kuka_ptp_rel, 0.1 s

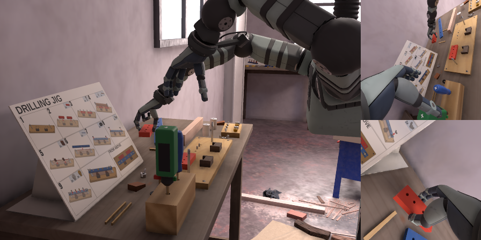R joints 109 11 47 63 35 -5 -37, 677 -101 77, 0 0 -100, 98 18 0, 34, tips 12 16 104, 20 63 105, 5 63 105, -9 36 47. L joints 167 73 51 114 76 -26 -74, 409 322 287, 0 0 -100, -86 51 0, 81, tips 13 10 103, 18 -89 104, 3 -89 105, -11 -90 102. Torso joints 713. Base. Camera 193 1153 432, 27 -94 -23, -96 -27 0

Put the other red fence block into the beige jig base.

R: PTP_REL {A1 -0.12, A2 -0.11, A3 -0.04, A4 -0.30, A5 -0.03, A6 -0.15, A7 -0.06}
R: GRIP(19.6)
L: PTP_REL {A1 -0.14, A2 -0.10, A3 -0.05, A4 -0.14, A5 -0.14, A6 0.01, A7 -0.05}
SET_base({forward -17.7, left -8.7, turn_left 0.00})
